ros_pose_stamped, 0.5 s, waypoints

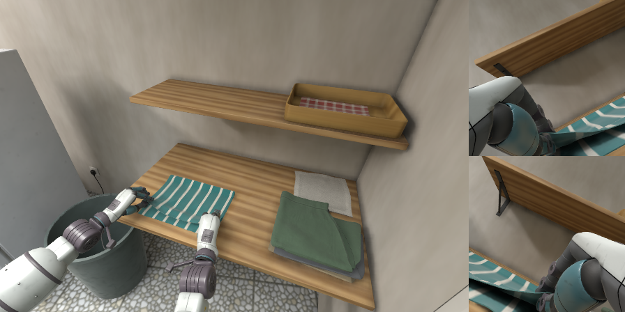R 746 -148 817, 77 18 -61, 61 4 79, 0, tips 22 47 154, 32 62 155, 6 61 155. L 748 146 819, 78 -19 -60, -60 5 -80, 0, tips 20 -49 154, 30 -64 155, 6 -63 154. Base. Camera 246 -394 1504, 78 26 -57, 33 -94 2
right_pose: {position: {x: 0.7463, y: -0.1477, z: 0.8174}, orientation: {x: 0.593, y: 0.673, z: 0.358, w: 0.259}}
right_gripper: {position: 0.0000}
right_thumb: {thumb_x: 0.0217, thumb_y: 0.0467, thumb_z: 0.1538}
right_index: {index_x: 0.0319, index_y: 0.0615, index_z: 0.1547}
right_middle: {middle_x: 0.0060, middle_y: 0.0607, middle_z: 0.1551}
left_pose: {position: {x: 0.7481, y: 0.1458, z: 0.8188}, orientation: {x: -0.584, y: 0.677, z: -0.365, w: 0.257}}
left_gripper: {position: 0.0000}
left_thumb: {thumb_x: 0.0200, thumb_y: -0.0494, thumb_z: 0.1543}
left_index: {index_x: 0.0298, index_y: -0.0642, index_z: 0.1554}
left_middle: {middle_x: 0.0059, middle_y: -0.0631, middle_z: 0.1542}
base: {forward: 0.0000, left: 0.0000, turn_left: 0.000}

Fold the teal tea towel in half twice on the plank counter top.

right_pose: {position: {x: 0.7346, y: -0.1479, z: 0.8124}, orientation: {x: 0.592, y: 0.671, z: 0.361, w: 0.264}}
right_thumb: {thumb_x: 0.0236, thumb_y: 0.0676, thumb_z: 0.1462}
right_index: {index_x: 0.0294, index_y: 0.0484, index_z: 0.1495}
right_middle: {middle_x: 0.0065, middle_y: 0.0546, middle_z: 0.1518}
left_pose: {position: {x: 0.7363, y: 0.1458, z: 0.8138}, orientation: {x: -0.583, y: 0.677, z: -0.367, w: 0.259}}
left_gripper: {position: 0.0003}
left_thumb: {thumb_x: 0.0234, thumb_y: -0.0723, thumb_z: 0.1455}
left_index: {index_x: 0.0288, index_y: -0.0484, index_z: 0.1491}
left_middle: {middle_x: 0.0058, middle_y: -0.0583, middle_z: 0.1515}
base: {forward: -0.0001, left: 0.0000, turn_left: 0.000}
